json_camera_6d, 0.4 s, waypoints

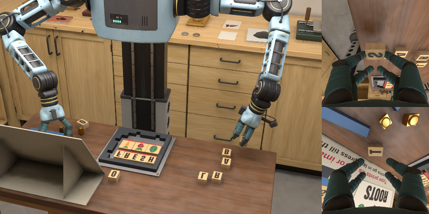R -374 121 1576, 14 96 22, 90 -22 38, 46, tips 19 -31 131, 19 31 131, -19 31 131, -19 -31 131. L 287 110 1591, -33 75 57, -30 49 -82, 35, tips 19 25 131, 19 -26 131, -19 -11 128, -19 12 127. Base. Camera 991, 0 -86 -51
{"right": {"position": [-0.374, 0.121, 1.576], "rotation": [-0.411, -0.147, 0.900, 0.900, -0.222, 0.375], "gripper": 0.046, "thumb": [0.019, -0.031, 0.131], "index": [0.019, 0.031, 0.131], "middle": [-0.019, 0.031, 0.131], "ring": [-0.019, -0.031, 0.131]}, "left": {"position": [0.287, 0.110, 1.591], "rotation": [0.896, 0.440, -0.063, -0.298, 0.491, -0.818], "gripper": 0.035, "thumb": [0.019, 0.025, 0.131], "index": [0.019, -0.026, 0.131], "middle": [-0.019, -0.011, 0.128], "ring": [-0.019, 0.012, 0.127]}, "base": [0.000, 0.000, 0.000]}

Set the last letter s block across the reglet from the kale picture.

{"right": {"position": [-0.374, 0.124, 1.576], "rotation": [-0.387, -0.154, 0.909, 0.912, -0.206, 0.353], "gripper": 0.047, "thumb": [0.019, -0.032, 0.131], "index": [0.019, 0.032, 0.131], "middle": [-0.019, 0.031, 0.131], "ring": [-0.019, -0.031, 0.131]}, "left": {"position": [0.182, 0.082, 1.595], "rotation": [0.896, 0.441, -0.059, -0.295, 0.491, -0.819], "gripper": 0.021, "thumb": [0.019, 0.020, 0.130], "index": [0.019, -0.020, 0.130], "middle": [-0.019, -0.019, 0.130], "ring": [-0.019, 0.019, 0.130]}, "base": [0.000, 0.000, 0.000]}
